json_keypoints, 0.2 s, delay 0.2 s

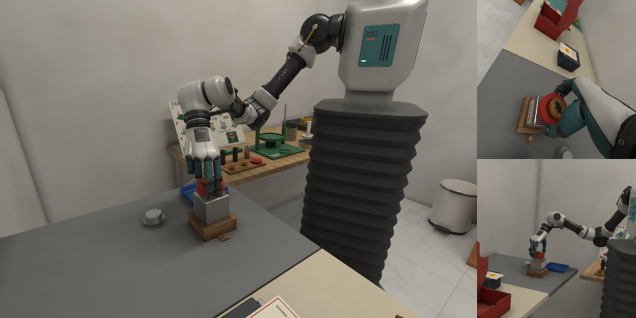R 482 -323 125, 1 -1 -100, 73 68 0, 67, tips 16 4 124, 24 87 125, 6 87 125, -10 42 56, -22 42 51. Camera 916 -34 387, -84 -41 -35, -44 90 1
{"arm": {"points": [481.2, -322.8, 244.8, 450.2, -353.1, 124.8, 513.7, -293.6, 124.9], "thumb": [15.7, 4.5, 124.5], "index": [24.2, 86.6, 125.5], "middle": [5.6, 86.5, 125.5], "ring": [-9.8, 41.9, 56.1], "little": [-21.7, 41.6, 50.9]}}

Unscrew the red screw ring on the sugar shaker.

{"arm": {"points": [480.5, -324.2, 245.8, 429.7, -319.3, 125.5, 532.3, -329.1, 126.0], "thumb": [15.6, -2.3, 124.6], "index": [24.1, 96.2, 125.5], "middle": [6.6, 95.6, 125.6], "ring": [-9.8, 40.9, 62.1], "little": [-21.2, 38.9, 55.1]}}
